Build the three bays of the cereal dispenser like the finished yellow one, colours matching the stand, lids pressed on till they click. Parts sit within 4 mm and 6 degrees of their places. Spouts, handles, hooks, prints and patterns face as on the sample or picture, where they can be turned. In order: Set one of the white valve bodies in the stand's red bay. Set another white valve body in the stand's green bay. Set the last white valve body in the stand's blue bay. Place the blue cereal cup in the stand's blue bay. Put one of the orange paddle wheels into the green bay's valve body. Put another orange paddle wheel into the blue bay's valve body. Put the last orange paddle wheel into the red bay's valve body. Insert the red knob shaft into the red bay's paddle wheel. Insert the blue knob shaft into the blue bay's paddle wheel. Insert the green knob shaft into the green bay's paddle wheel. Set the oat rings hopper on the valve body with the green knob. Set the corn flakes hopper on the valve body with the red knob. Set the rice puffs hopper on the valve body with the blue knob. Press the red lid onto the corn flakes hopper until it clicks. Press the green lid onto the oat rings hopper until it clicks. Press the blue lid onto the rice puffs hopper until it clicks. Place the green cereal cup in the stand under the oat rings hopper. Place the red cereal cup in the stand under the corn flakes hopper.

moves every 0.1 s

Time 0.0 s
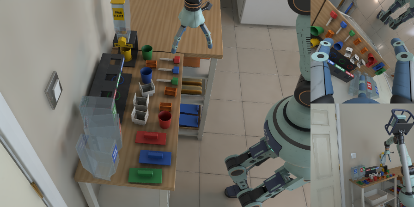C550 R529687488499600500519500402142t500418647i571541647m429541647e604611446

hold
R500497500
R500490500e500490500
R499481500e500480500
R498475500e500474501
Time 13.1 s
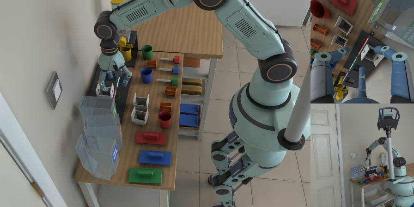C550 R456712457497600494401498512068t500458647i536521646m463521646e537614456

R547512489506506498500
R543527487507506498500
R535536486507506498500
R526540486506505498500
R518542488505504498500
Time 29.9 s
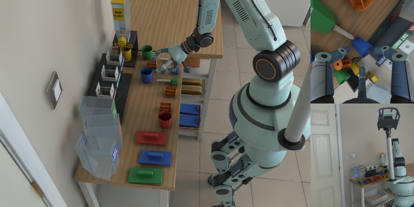C550 R499744512422562489439422490067t500458647i536521646m464521646e553620503

R498502500
hold
hold
R499501500
R494506500501500499500
R488511500
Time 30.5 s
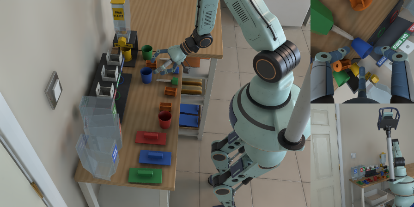C550 R498746512422561488439421491067t500458647i536521646m464521646e552622504

R484514499
R483514498
R487511498
R491507499
R495504499
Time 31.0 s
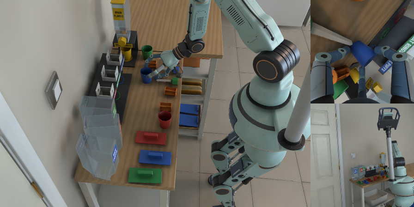C550 R490752511422562488439421491067t500458647i536521646m464521646e545628505

hold
hold
hold
Rt500505500i496498501m504498501
hold
Rt500505500i496498500m504498500
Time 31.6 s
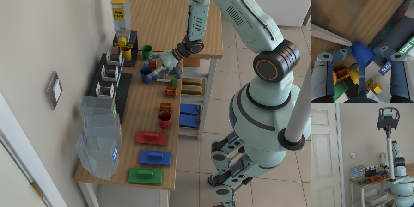C550 R489752511422562488439421490062t500462647i534520647m466520647e545628504

Rt500501499i498499499m502499499
Rt500504499i494497498m506497498
Rt500507498i489494497m511494497
Rt500508498i488494497m512494497
hold
hold
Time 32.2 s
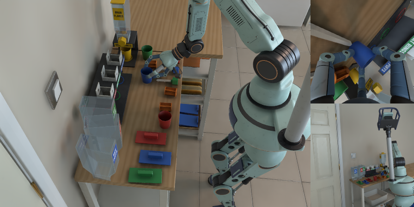C550 R489752511422561488439421490053t500470645i533517646m467517646e545628504

hold
R500495500
R499486500
R492480497500503501500
R480480492500509503500
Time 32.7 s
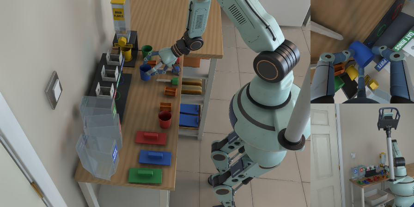C550 R487746511421561491440420493052t500471644i533516646m467515646e547624501

R471487490500513505500
R467498490500514505500
R470506493500512504500
R478508496500509503500
R487505498500505502500
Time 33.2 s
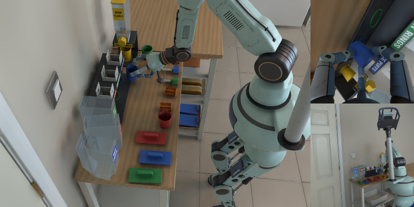C550 R472746507417555508446416505052t500471644i533516646m467515646e537626490

R495502499
R499500501
hold
R500500500
R496501500
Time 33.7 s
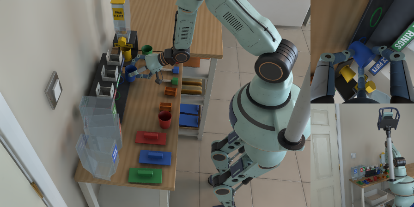C550 R471746507416554508446416506052t500471644i533516646m467515646e536627490

R489503500
R485504501
R485505501501501501500
R487506501
R489506501500500500500
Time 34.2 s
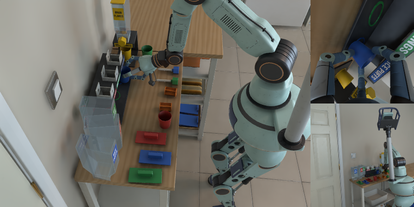C550 R463749508416554509447416505052t500471644i533516646m467515646e533630489

R494504500
R498502500
hold
hold
Ri494499499m506499499
Ri499500500m501500500
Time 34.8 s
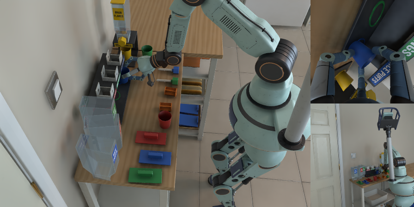C550 R462749508416554509447416505052t500471644i533516646m467516646e532631489

Rt500498500i502501500m498501500
Rt500495500i503502500m496502500
Ri503502500
hold
Rt500495501i500501500m501501500
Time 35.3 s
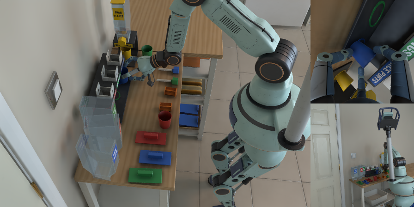C550 R462749508416554509446416506061t500466644i537518646m463518646e532632489

Rt500494501i499502500m501502500
R505500499t500494501
R515500498t500496501i499502500m501502500
R520499498t500498501
R519500498
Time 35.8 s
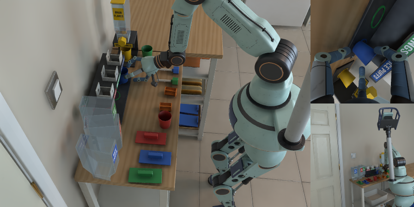C550 R468749507416554509446416505065t500459646i535520646m464520646e533630490

R514500499
hold
hold
hold
hold
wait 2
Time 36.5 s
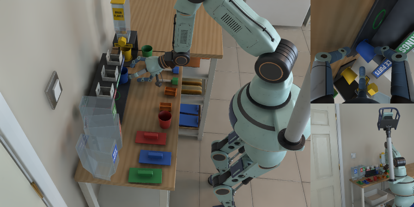C550 R471749507416554509446416505065t500459646i535520646m465520646e534630491

R499502500t500508500i493496500m507496500
R498503500500500499500t500511500i490494500m510494500
R498504501t500511500i490494500m510494500
R498503501500500499500t500511500i490494500m510494500
R498503500500500498500t500505500i496498500m504498500
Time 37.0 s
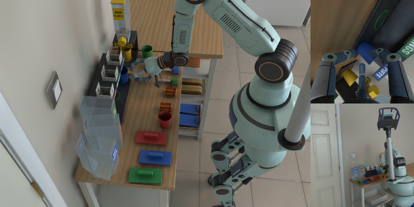C550 R470751507417555509445416506041t500472646i525514646m475514646e533631491

R497503500t500504499i495497499m505497499
R497504501499500499500t500504500i497498500m504498500
R498504501499500498500i496498500
R498503501t500501501i499500501m501500501
R498503500500500499500t500502499i496498498m504498498
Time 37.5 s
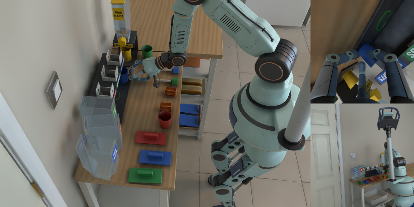C550 R469753507419558508443418506029t500478647i520512647m480512647e533632491

R498503500t500499500i500500501m501500500
R498502500500500499500t500503499i496497499m504497499
R494501501t500506498i493496497m507496497
R490500501t500509497i490494495m510494495
R488500500t500498501i502501501m497501501
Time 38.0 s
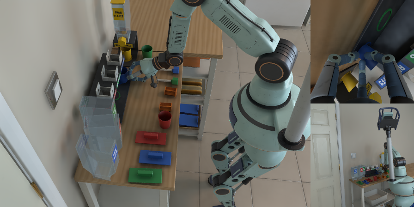C550 R466754507419558508442419506011t500485644i511506643m489506643e532632490

R488500501
R489500501m493504504
R490500501t500498501
R494500500
R499500500
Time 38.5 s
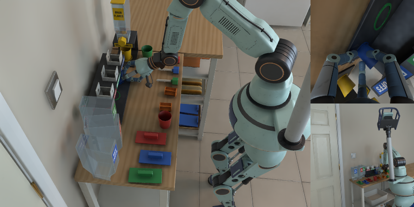C550 R461754508419559508442419506025t500479647i518510646m482510647e530633489

R508498500
R515497499
R519493498
R519489498
R515489498
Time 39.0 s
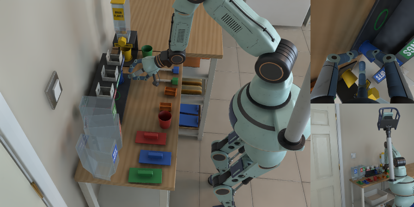C550 R469750507419558509442419506026t500479647i518510646m482510647e534629489

R510491499
R505495500
hold
hold
R506495493500499496500t500505500i496498500m505498500
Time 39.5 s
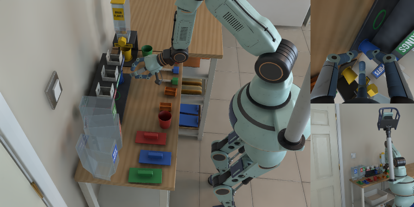C550 R471748507419558509442419506026t500479647i518510646m482510647e536627489

R512489486499498492500
R517484480499497488500t500505500m505497500
R520482477500496485500t500503499i497498499m504497498
R520481476502496483500t500506498i493496497m508495496
R519483477504496483500t500502499i498499499m503499499
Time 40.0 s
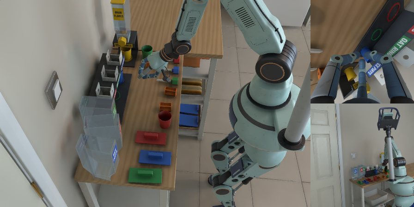C550 R482739495437577505423437501008t500487645i511506645m490505645e546611478

R520486479505496483500t500503499i496498498m505497498
R520489480506496483500t500498501i503502502m496502502
R520491481507496483500m496502502
R520493482507496483500
R520497484508496484500t500499501
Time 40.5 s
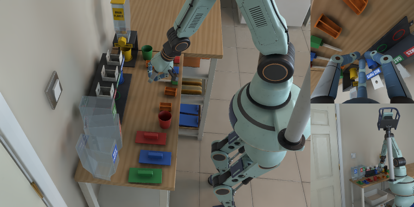C550 R494734485463592512407464489013t500486646i513508646m488507646e556601465

R519500486509496484500
R519504488509497485500
R518506490510497485500
R517508492510497486500
R516510494510497486500
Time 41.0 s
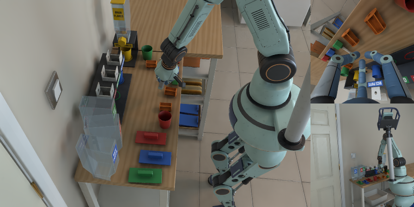C550 R505737480487595528403493479013t500485647i513508646m487507647e555601458

R515512496511498486500
R514514498511498486500
R510514501510498488500
R507514503509498490500
R505512504507499492500
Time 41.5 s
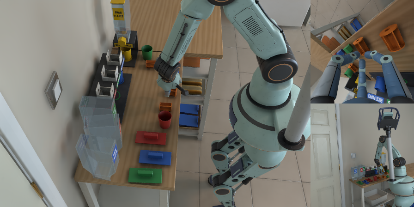C550 R511744480506590544404518476013t500485647i513508646m487507647e543609453

R502508503505500495500
R501504502503500498500
hold
hold
hold
R501509504
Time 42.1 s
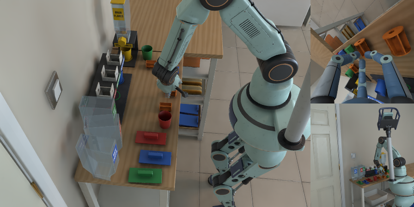C550 R512746481510587548406524477013t500485647i513508646m487507647e539612452

R502517508
R502517508
R501512507
R501507504
hold
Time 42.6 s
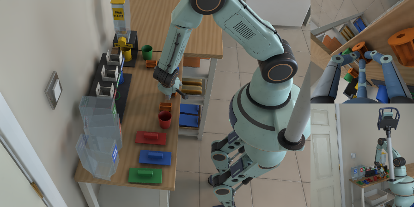C550 R512753485510587548406524477013t500485647i513508646m487507647e534617454

hold
hold
Rt500506500i496498500m504498500
hold
Rt500506500i496497500m504497500
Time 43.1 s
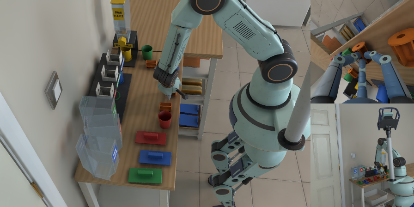C550 R512753485510587548406524477007t500489647i511507647m490506647e534617454

Rt500506500i496497500m505497500
Rt500500499i500499500m505497500
Rt500499499m505497499
Rt500505497i494496497m505498497
Rt500510496i489494494m509496494
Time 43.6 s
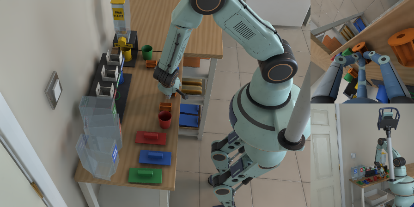C550 R512753485510587548406524477003t500491647i510505647m493503647e534617454

R500499500t500513494i485492491m512494491
R499489500t500508496i490494494m508496494
R497478500m508496495
R489468500500499499500
R479461500500498499500
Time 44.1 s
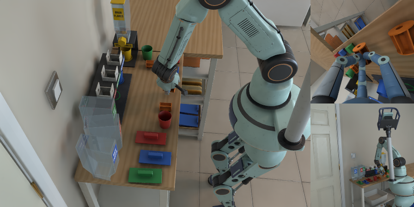C550 R510744485510587548406524477000t500493646i509506647m493504646e540611454

R470459500500497500500
R464460499501497500500
R461462499501497500500t500508496i490493494m509495494
R459465498501497500500t500509495i489492493m511494493
R458466498501497500500t500510495i488491492m512493493
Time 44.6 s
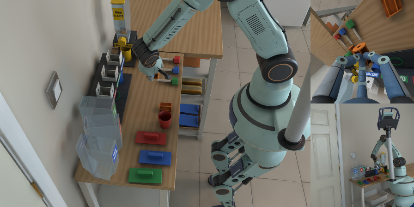C550 R491723484507587549407524472000t500494646i509506647m494504646e546606453

R458467497500497500500
R458468497500497500500
R457470497501498500500
R454474497501498500500
R452479497
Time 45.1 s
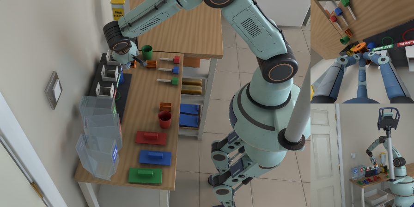C550 R467705482506586550409525467000t500494646i509505647m494503646e540611452

R454490496
R458501497
R471509498
R484512499
R493508500t500509496i489492494m510495494
